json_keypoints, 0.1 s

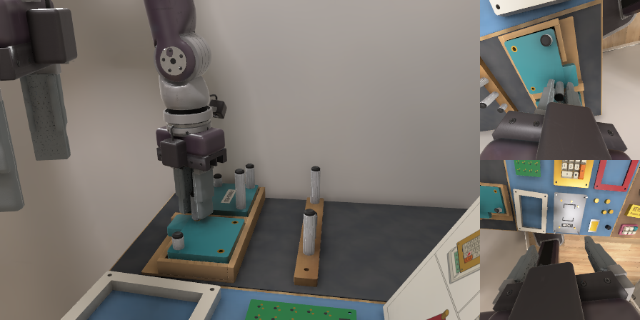R 306 -214 1087, 0 0 -100, 0 -100 0, 94. L 412 81 908, 1 0 -100, -77 63 -1, 24. Camera 456 -548 1203, 4 94 -34, 100 -5 -3
{"right": {"points": [306.5, -213.7, 1207.1, 306.2, -156.7, 1087.1, 306.2, -270.7, 1087.1]}, "left": {"points": [410.5, 81.5, 1027.5, 394.9, 95.3, 907.3, 428.9, 67.5, 907.7]}}

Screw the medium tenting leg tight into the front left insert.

{"right": {"points": [306.5, -213.8, 1207.1, 306.3, -156.8, 1087.1, 306.3, -270.8, 1087.1]}, "left": {"points": [412.5, 81.1, 1027.7, 391.3, 85.3, 907.7, 434.5, 76.8, 907.8]}}
